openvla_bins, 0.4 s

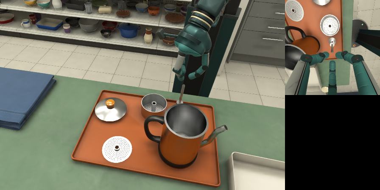R 135 -67 633, -3 70 71, 72 -48 50, 21, tips 0 -20 152, 16 9 152, -16 9 151. Camera 605, 3 -71 -71

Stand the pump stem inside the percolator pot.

128 135 134 128 128 128 42 128 128 128 128 128 128 128 128 128
